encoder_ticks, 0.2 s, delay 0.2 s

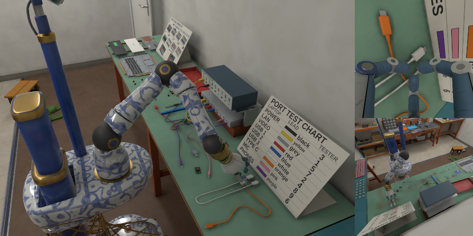R joints -17 52 -61 117 107 51 -62, 556 -213 834, 58 -4 -81, 55 -72 43, 16, tips 0 -16 133, 14 8 133, -14 8 133. Torso joints 473. Base. Camera 26 -916 1722, 27 77 -57, 94 -35 -3
1850,2639,1355,3384,3271,2634,1340,16,0,-16,133,14,8,133,-14,8,133,473,0,0,2048

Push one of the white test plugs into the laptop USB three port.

2041,2690,1429,3165,3046,2897,1482,16,0,-16,132,15,9,133,-15,8,133,474,0,0,2048
